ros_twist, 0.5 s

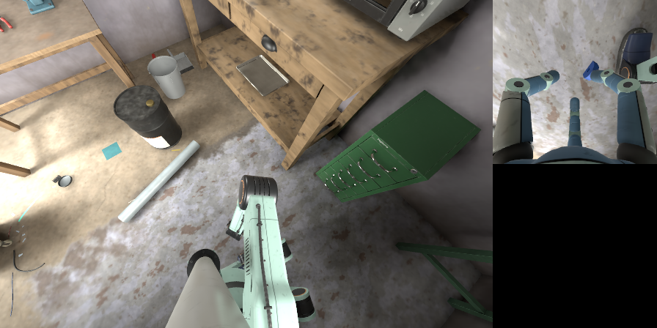R -2 274 178, 1 1 -100, -49 -87 -1, 55, tips 0 -36 147, 31 18 147, -31 18 147. Base. Head 69 69. Camera 43 262 1237, 13 34 -93, 93 -36 0

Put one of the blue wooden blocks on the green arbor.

twist: {linear: {x: -0.008, y: -0.036, z: -0.026}, angular: {x: 0.00, y: 0.00, z: 0.02}}
gripper: {position: 0.056}
thumb: {thumb_x: 0.000, thumb_y: 0.000, thumb_z: 0.000}
index: {index_x: 0.000, index_y: 0.000, index_z: 0.000}
middle: {middle_x: 0.000, middle_y: 0.000, middle_z: 0.000}
cmd_vel: {linear: {x: 0.000, y: 0.000}, angular: {z: 0.000}}
head: {pan: 0.00, tilt: 0.00}
